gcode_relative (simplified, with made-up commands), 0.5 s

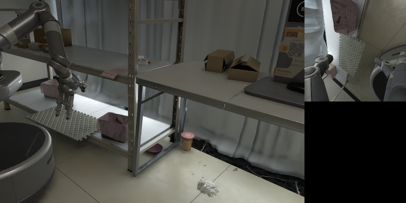R 432 109 460, 14 52 -84, -47 -71 -52, 118, tips 0 -75 176, 30 121 161, 0 67 178, -30 125 157. Camera 614 -1237 957, 17 92 -36, 99 -16 3

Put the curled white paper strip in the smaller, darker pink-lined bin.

G91 G1 X-5.4 Y-2.0 Z29.7 A3.5 B11.8 C-15.2 S82.2
M100 (thumb) 0.0 12.3 0.1
M100 (middle) 0.0 -18.6 0.0
